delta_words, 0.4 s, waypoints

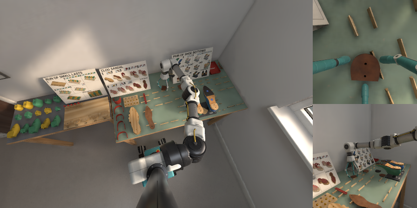R 82 1059 661, 4 99 -16, -62 -10 -78, 68, tips 0 -40 199, 35 20 199, -35 20 199. Base. Camera 1879, 0 91 40, 100 0 0

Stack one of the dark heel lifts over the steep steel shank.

R right 0 close 25t500512500i490494500m510494500 B500500500
